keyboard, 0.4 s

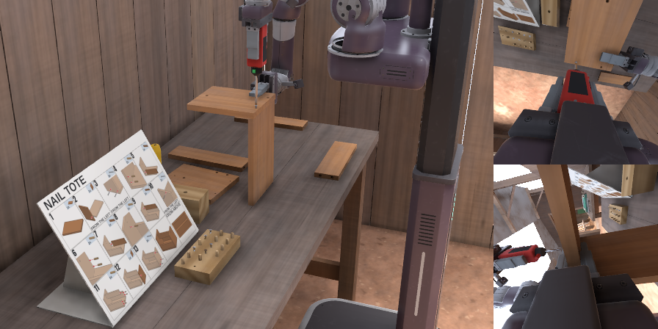R 23 635 1800, -37 -1 -93, 0 100 -1, 20. L 26 472 1707, -1 100 0, 36 0 93, 46. Base. Camera 1663, 0 42 91, 100 0 0

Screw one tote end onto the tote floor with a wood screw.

R> x20 L> x10
